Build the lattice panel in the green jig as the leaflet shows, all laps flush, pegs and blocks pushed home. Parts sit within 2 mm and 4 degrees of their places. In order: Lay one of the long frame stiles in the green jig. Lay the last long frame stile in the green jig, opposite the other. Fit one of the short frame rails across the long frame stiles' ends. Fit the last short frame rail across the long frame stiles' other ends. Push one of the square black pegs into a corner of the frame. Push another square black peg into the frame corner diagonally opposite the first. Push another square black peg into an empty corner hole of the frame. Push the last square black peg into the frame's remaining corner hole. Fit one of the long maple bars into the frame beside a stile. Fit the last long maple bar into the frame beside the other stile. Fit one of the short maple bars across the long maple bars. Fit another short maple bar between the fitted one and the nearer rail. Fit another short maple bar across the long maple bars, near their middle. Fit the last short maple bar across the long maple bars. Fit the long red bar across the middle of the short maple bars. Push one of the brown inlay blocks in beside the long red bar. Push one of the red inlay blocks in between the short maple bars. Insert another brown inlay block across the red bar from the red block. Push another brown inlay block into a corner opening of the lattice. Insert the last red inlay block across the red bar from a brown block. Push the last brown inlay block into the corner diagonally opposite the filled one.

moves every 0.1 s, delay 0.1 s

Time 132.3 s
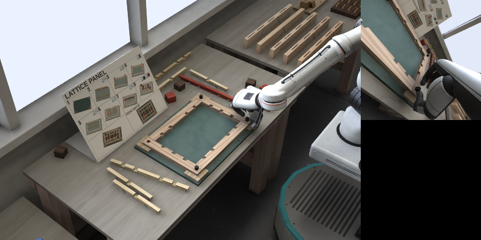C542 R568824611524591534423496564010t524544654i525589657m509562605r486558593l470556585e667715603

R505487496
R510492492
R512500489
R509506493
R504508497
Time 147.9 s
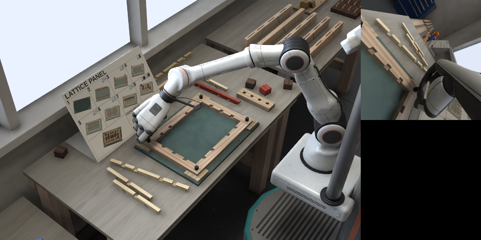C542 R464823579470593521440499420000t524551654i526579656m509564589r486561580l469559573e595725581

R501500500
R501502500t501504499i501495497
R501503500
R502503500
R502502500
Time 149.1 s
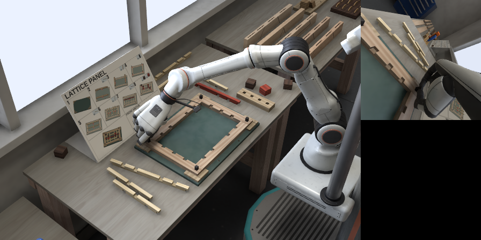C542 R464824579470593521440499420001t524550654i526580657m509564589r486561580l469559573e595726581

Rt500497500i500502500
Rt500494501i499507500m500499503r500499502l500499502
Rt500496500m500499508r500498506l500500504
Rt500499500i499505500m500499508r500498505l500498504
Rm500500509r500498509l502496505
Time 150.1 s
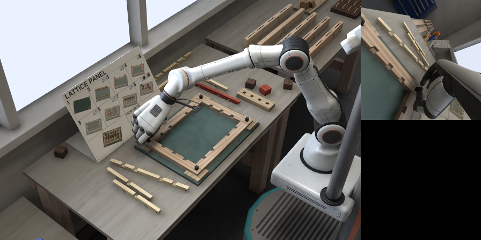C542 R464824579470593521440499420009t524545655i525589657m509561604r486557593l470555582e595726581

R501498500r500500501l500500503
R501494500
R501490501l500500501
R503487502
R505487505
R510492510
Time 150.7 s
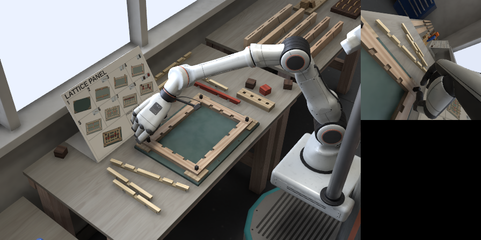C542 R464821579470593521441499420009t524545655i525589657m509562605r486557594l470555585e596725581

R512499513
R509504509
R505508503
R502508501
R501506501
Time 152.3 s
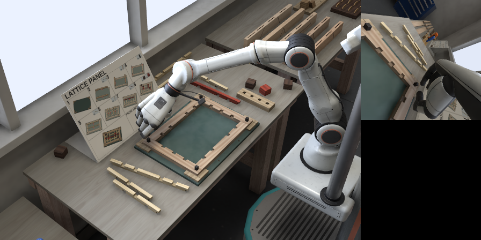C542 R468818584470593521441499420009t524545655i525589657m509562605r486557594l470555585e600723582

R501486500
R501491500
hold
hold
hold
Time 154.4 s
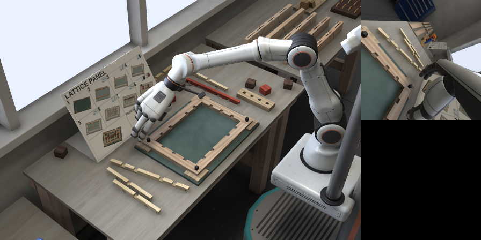C542 R468811583471593521441499419112t522501677i534634679m509635678r486557594l470555585e601722581

R501498494499499499500t500512500i500489500m500488500
R501499491499499499500t500511500i500489500m500488500
R501499489499499498500t500510500i500489500m500488500
R501499489498498497500t500509500i500489500m500488500
R500498489t500509500i500488500m500488500
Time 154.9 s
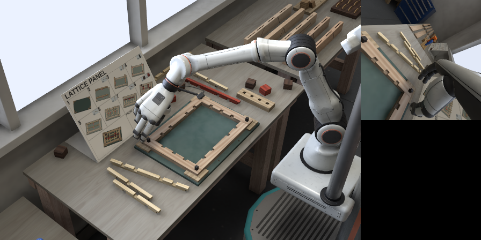C542 R468811578473594519442500418077t521519677i534618678m509615678r486557594l470555585e600723581

R500498489498499498500t500509500i500488500m500488500
R501498487498498497500t500509500i500487500m500488500
R501499485498498497500t500509500i500487500m500488500
R500498483497498497500t500510500i500487500m500494500
R500498484497498497500t500510500i500494500m500495500
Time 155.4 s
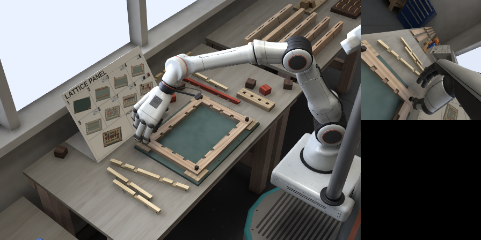C542 R468811571477596515445500416043t521532677i534598678m509595678r486557594l470555585e597725580

R500499485498498497500t500501500m500499500
R501499483498498496500t500503499i500497499m500495499r500500499l501500499
R500499483497498496500t500502500i500497500m500498500r499500500l501500500
R500499484497498497500t500503500i500498500m500499500
R500499484498498497500t500505499i499498499m500499499r500500498l500501498
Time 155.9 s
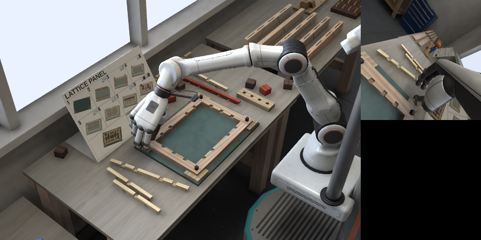C542 R468811562484598509449500414027t521541676i534590678m509589678r486557593l470555584e593727578

R500498483498498497500t500501500i500499500m501500500r501500500l500500501
R500500483498498497500t500503500i500498500m500498500r500500499l501500500
R501501485497498496500t501506499i500497500m500497500r500500497l500500497
R501501485497498497500t500501500i500501500m500501500r500500501l500500501
R500501486498498497500t500498500r500500502l500500501
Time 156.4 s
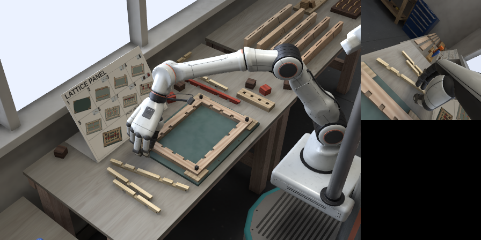C542 R468811553490599505452500412020t522545676i533587678m509587677r486557592l470556583e588730577

R500502485498498497500
R500502486498498497500
R500503488498498497500
R500503490499499498500
R501504492499499499500
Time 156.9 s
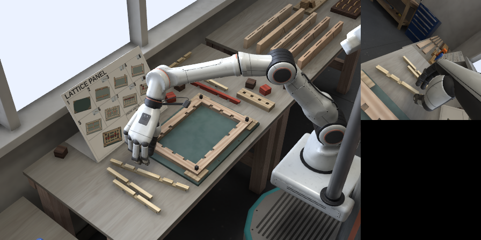C542 R467813545496600501455499411024t522544676i534589678m509589678r486557594l470556584e583734575

R501503492499499499500
R501504493499499499500
R501505494499499498500
R501504495
R501503497
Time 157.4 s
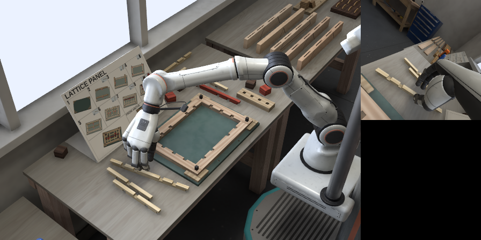C542 R468816540499600500457500410024t521544676i534589678m509589678r486557594l470556584e580736574

R501502498
R501502499
R501502500
R501502500
R501501500
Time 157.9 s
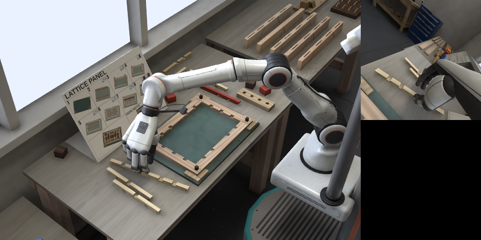C542 R467818539499600500457500410024t521544676i534589678m509589678r486557594l470556584e580737574

hold
hold
hold
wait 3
R503504499499500500500
R503510499
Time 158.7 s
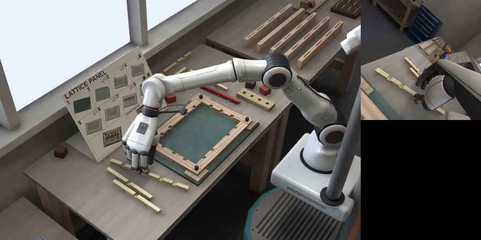C542 R467819539499600500457499410024t521544676i534589678m509589678r486557594l470556584e580737574

R503516499
R502518500
R502515500
R501510500
R501504500
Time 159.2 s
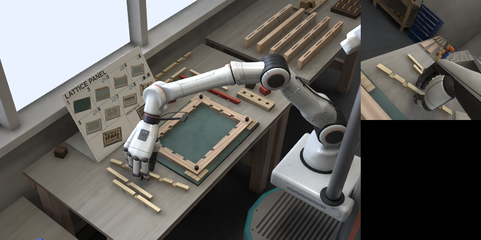C542 R468827539500600499457499410024t522544676i534589678m509589678r486557594l470556584e579738574

hold
hold
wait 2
Rt500502500i500497500m500498500
Rt500504500i500495500m500496500
Ri500495500m500496500
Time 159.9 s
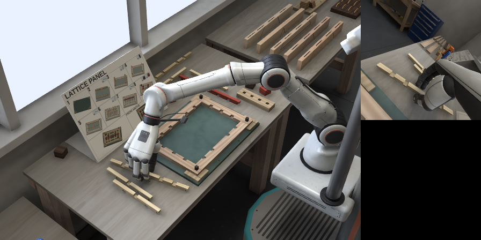C542 R468828539500600499457499410022t522544676i534588678m509588678r486557594l470556584e578738574

Rt500503500i500495500m500495500
Rt500503500i500495500m500496500
Rt500503500i500495500m500495500
Rt500503500i500499499m500495500
Rt500499500i500500499m500495500
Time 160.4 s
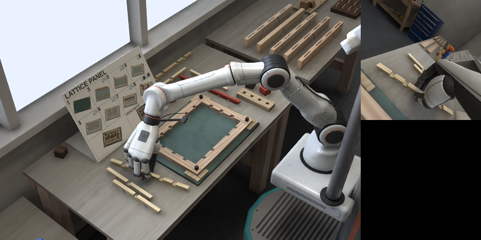C542 R468828539500600499457499410012t522548677i534581679m509582678r486557594l470556584e578738574

Rt500504499i499497499m500499499
Rt500510497i499494499m499498498r500500496l500500497
Rt501516495i499492498m499496497l501501496
Rm499494497r500500496
Ri498492497r500500496l501501496
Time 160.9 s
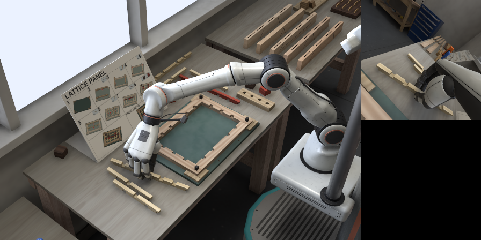C542 R468828539500600499457499410009t522550676i534580678m509581678r486557590l470556581e578738574

Rr500500496
Rr500501496l501501497
Rr500501496l500501497
hold
R501498500r499501496l500501497
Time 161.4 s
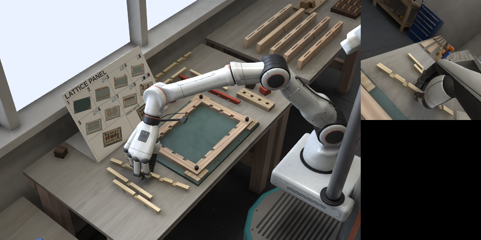C542 R468828539500600499457499410009t521550676i533580678m508580677r486558584l470558576e578738574

R501493500
R502486500r499501497l500501497
R502475501
R504466502500502500500i499492497r500502498
R509467506500507500500
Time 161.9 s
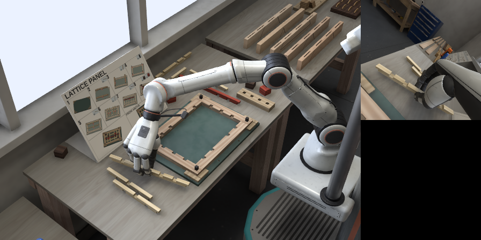C542 R468821539499600499457499410009t521550676i533580678m508581677r486559580l469559572e580737574

R515473511500512500500
R520483514499516500500
R522490516500518500500
R523496517500519499500
R523497517500518500500
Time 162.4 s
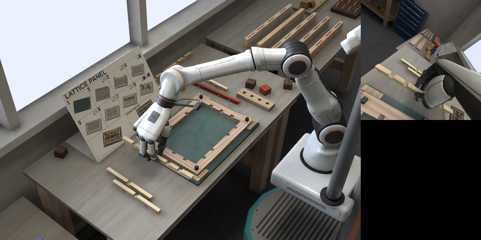C542 R477811546499600498434498425009t521550676i534579678m508581677r486560579l469559572e595726575

R523499517501518500500
R524498516501519500500
R523499516500519500500
R523499517501519500500
R523499517501518500500
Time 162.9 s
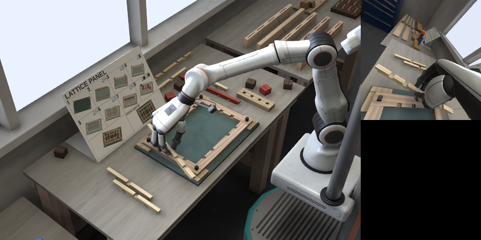C542 R489811555499600497412498453009t521550676i534579678m508581677r486560579l469559572e614717575

R523499516501518500500
R522499516501519499500
R522499516501519499500
R522499517501518500500
R523499517502519500500
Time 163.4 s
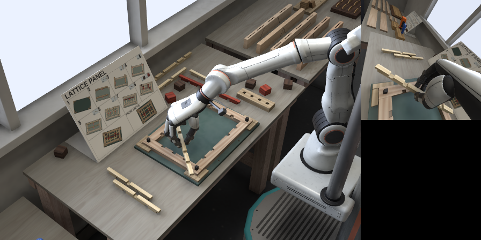C542 R501811564498600497401498487009t521550676i534579678m508581677r486560579l469559572e631713574

R522499517502519499500
R521499517501518499500
R522499518501519499500
R522499517502519499500
R522499517502519499500
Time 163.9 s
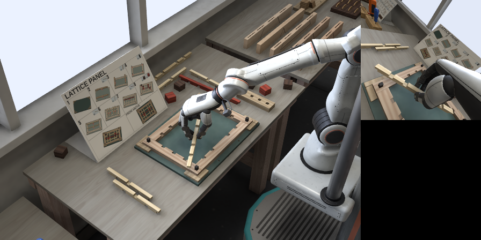C542 R513811573497600498403498523009t521550676i534579678m508581677r486560579l469559572e645713574

R522500518501519499500
R521501517501518499500t502514496i498491497r499501500
R520503516501518499500
R517507514501515499500
R514510512501512498500
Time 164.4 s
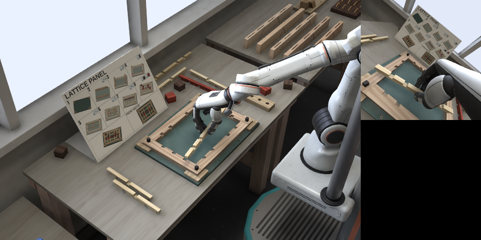C542 R524812582497600499416498555009t521550676i534579678m508581677r485561580l469559572e654714575

R508511507502507498500
R504509503502503499500
R502506502501501499500
hold
hold
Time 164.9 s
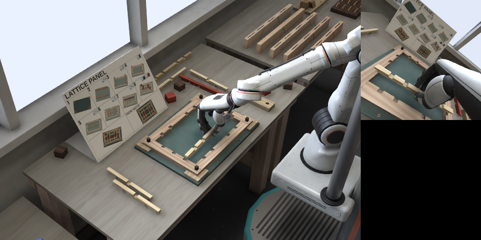C542 R527817585498600500422498562009t521550676i534579678m508581677r485561580l469559572e653714575

hold
R500499500
hold
R500499500
R499499500
hold
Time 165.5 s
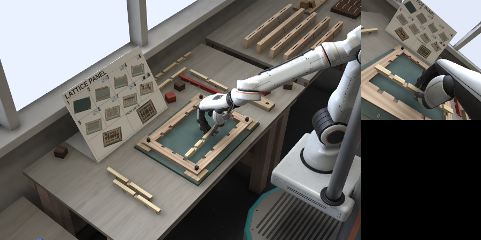C542 R527817584498600500422499562009t521550676i534579678m508581677r485561580l469559572e653714575

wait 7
R501500501
hold
R501499501
hold
hold
hold
Rt503514496i498490497m500495498
hold
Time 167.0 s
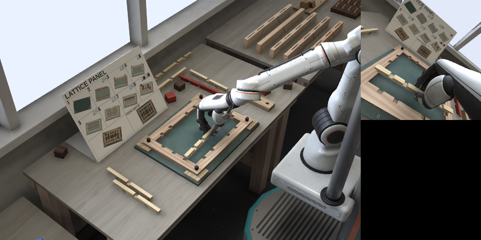C542 R527817585498600500422499562009t521550676i534579678m508581677r485561580l469559572e652714575

hold
R501500503502502503500
R501501504504504505500
R501504503504503506500
R501506501504501506500
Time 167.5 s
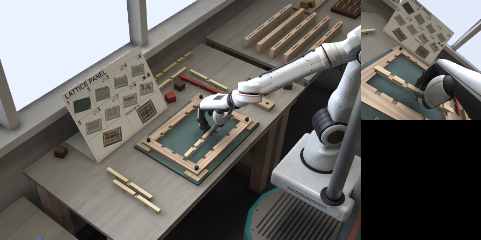C542 R527818586495600503424494564009t521549676i534579678m509581678r485561580l469559572e653714575

R500506500503500504500
R500505499
R501505500
R502504501
R501504501
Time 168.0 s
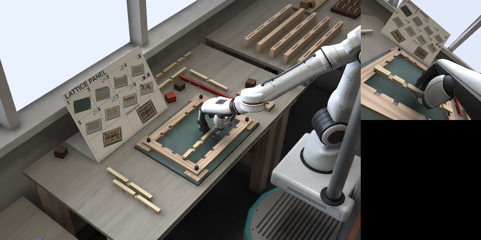C542 R526821586489599508425487564009t521549676i534579678m509581678r485561580l469559572e653714575

R500504501
R500504500
R501504500
R502502499
R503501498
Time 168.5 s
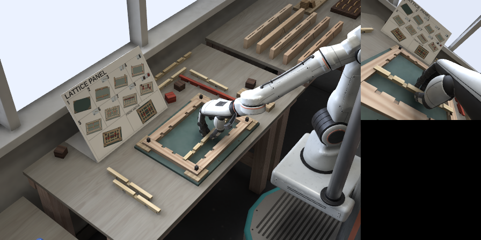C542 R526823586489599508425487564009t521549676i534579678m509581678r485561580l469559572e651714575

R504500498
R503500499499500499500
R501501501496500496500
R499502502494500494500
R499503502495500494500t503513497i497489496
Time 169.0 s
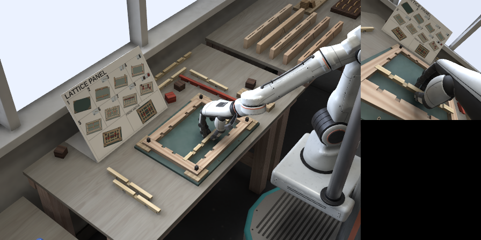C542 R527824585492599505425490565009t522550676i534580678m509581678r485561580l469559572e651714575

R499503501496500496500
R499501501498500498500
R500500500
hold
hold
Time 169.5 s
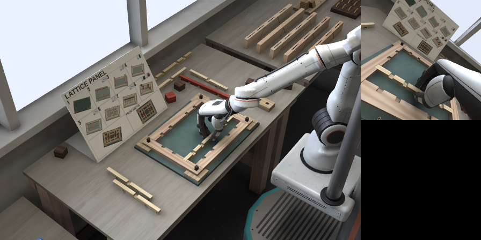C542 R527825585498600500424499565009t521549677i533579678m509581678r485561580l469559572e648713574

Rt502510497i499492497m500497499
Rt501504499i500497499m500499500
Rt500499500i500501500m500501500
Rt500499500i499501500m500501500
Rt500498500i499502500m500502500
Rt500498500i500502500m500502500
Rt500495500i500507500m500506500r500499502l500499502
Ri500508500m500506500r500498506
Rt500498500i500506500r500498505l501497507
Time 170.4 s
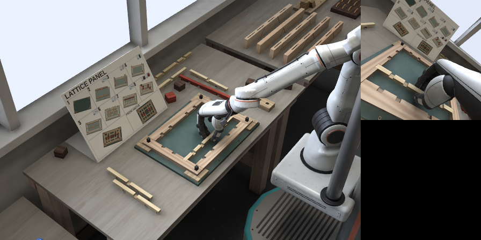C542 R527825585498600500424499565017t521546677i533583678m509585678r485561580l469559573e648713574

Ri501502500r500498509l501499505
Rl502497505
Rr500499507l501498504
Rr500500503l501498504
Rr500500503
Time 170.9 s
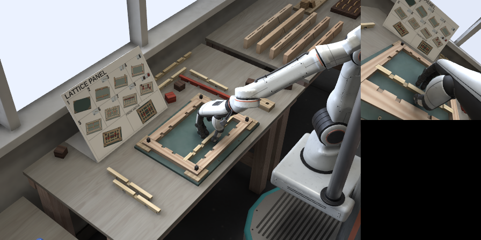C542 R527825585498600500424499565024t521543677i534589678m509589678r486557591l470555581e648713574

Rl501501502
hold
R501496501l500501501
R501491501
R501483501
R501477500
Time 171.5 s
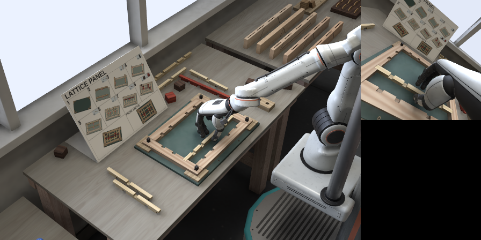C542 R527823585498600500424499565024t521543677i534589678m509589678r486557594l470555584e649713575

R500475500
R500477500
R501484501
R501490501
R500496501
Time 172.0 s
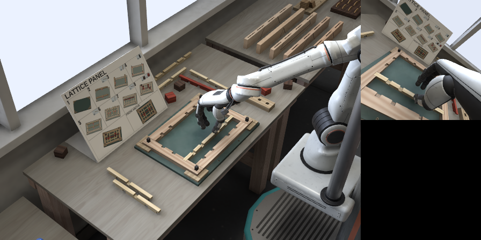C542 R527812585498600500424498565024t521543677i534589678m509589678r486557594l470555584e654714575

hold
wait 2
Rt501500500i500501500
Rt521509499i502518502m500508503r500500501
Rt555532487i504559496m501540508r500497520l501497507
Rt568557466i504584481m500582498r496533566l496510540
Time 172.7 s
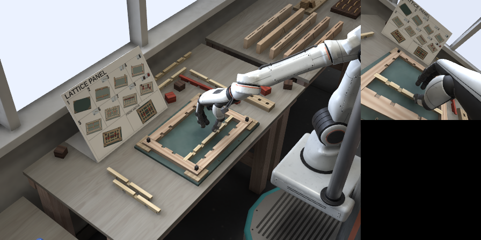C542 R527811585498600500424499565026t526545677i534594679m509591679r486557594l470555584e655714575

R501499500t548574446i502587462m498599477r489606568l482560563
Rt503575440i499551470m497581463r490648517l467607534
Rt491547459i499521483m497538476l477600499
Rt486521482i500507492m499515487r500534482l494559475
Rt493502502i501499501m499493506r501500499l501517487
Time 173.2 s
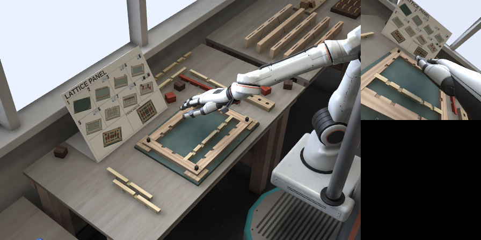C542 R527811585498600500424499565040t588642608i537697646m507709654r475696649l442653638e655714575

Rt493490515i502484514m500434528r502459523l502494505
Rt486479523i503472522m501364501r507390511l510438523
Rt474472522i503470521m502363434r510363454l523390491
Rt471477513i502480512m501422415r508404419l523401445
Ri501487507m501483442r503470429l523453435
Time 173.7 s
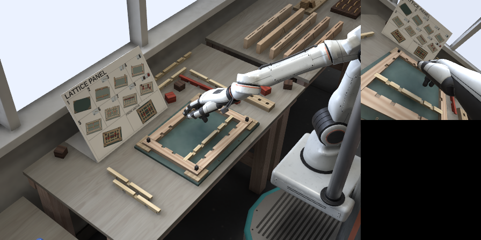C542 R527811585498600500424499565000t567625629i541673664m507573651r483582657l447599647e655714575

Rt490496501i500490504l507496462
Rt498497502i499493503m500500494l500500490
R500500501t500498501r500500497l500500496
R500500506t500498500r500501498l500500497
R499499513t500499499r500501498
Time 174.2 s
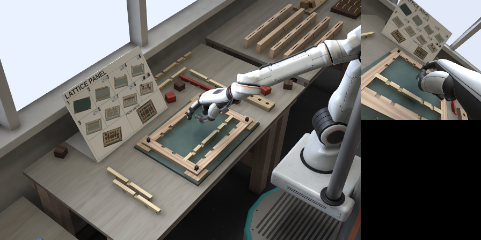C542 R527811585498600500424499565000t547612635i541656672m508557591r486552585l469553581e655714575

R497499525499500499500l500500498
R494499536499500498500
R493500545499500498500l500500499
R493499551499500499500
R492499554499500499500
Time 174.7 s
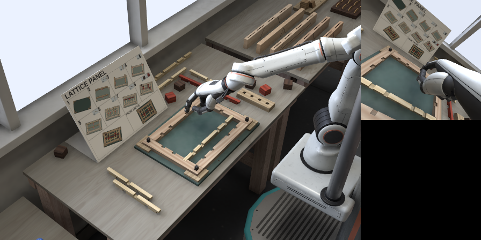C542 R524811600501600498424502565000t547611634i541656672m508557591r486553583l469553578e650713573

R492499555500500499500
R492499555500500499500
R492498555500500499500
R492499554500500498500
R492499555500500498500
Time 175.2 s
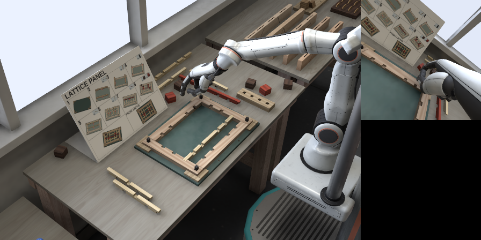C542 R519811629504600494423507564000t547611634i541656672m508557591r486553583l469553578e636713576

R492499554500500499500
R492498555500500499500
R492499554500500499500
R491499555500500499500
R492499554500500499500
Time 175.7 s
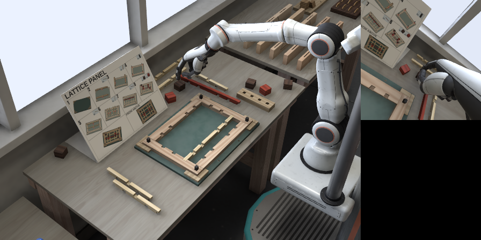C542 R515811659509599492423512563000t547611634i541656672m508557591r486553583l469553578e620717589

R492499554500500499500
R492500551500499499500
R492501550500499499500
R494503541500500499500
R496505533
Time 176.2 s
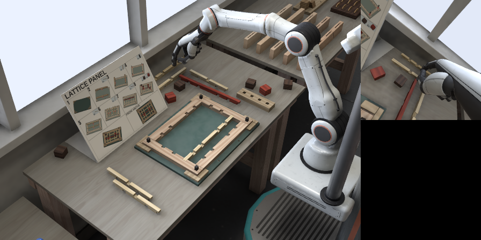C542 R510812687512599490423516561000t547611634i541656672m508557591r486553583l469553578e606727607

R497506520501500500500
R499505510
R500502503
hold
hold
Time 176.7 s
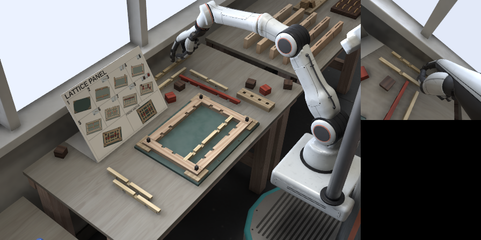C542 R509814698513599489423517561000t547611634i541656672m508557591r486553583l469553578e601733614

hold
hold
hold
hold
R501499499
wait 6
R503502496
R507507492
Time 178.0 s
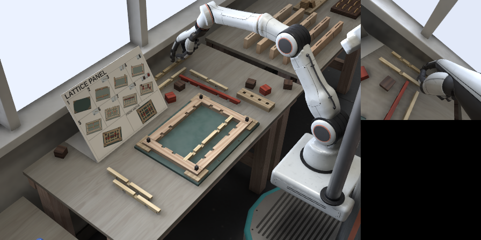C542 R509814697513599490423516562000t547611634i541656672m508557591r486553583l469553578e602733614

R510513489
R512517489
R508518492
R504516497501500500500
R502513498
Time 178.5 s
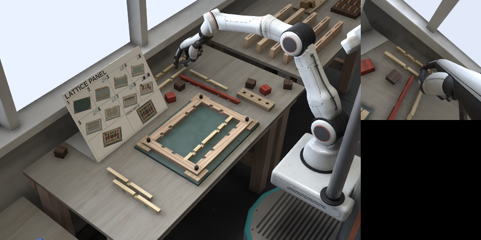C542 R513822693513599490423516562000t547611634i541656672m508557591r486553583l469553578e605729611

R503510497
R507505495
R511501491
R513498490
R513499490
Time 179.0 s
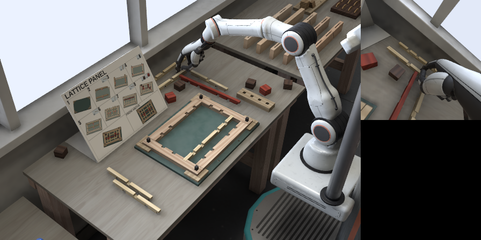C542 R515827690513599491423516562000t547611634i541656672m508557591r486553583l469553578e606728609

R510499492
R507497495
R502492499
R498486502
R495484503
